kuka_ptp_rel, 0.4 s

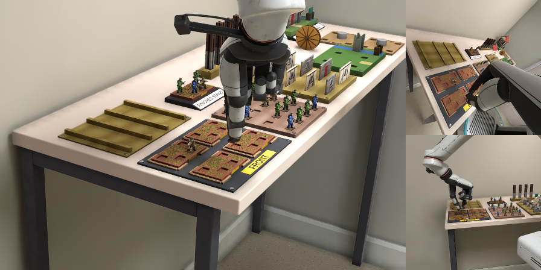R joints -39 35 88 -64 95 100, 579 247 76, 0 -4 -100, 24 -97 4, 0, tips 22 51 176, 23 80 178, 9 62 97, -14 58 87, -30 57 78. Torso joints 464. Camera 427 1264 501, 18 -90 -40, -98 -22 5

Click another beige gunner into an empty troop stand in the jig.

PTP_REL {A1 -0.06, A2 0.27, A3 0.03, A4 0.10, A5 -0.27, A6 0.33}
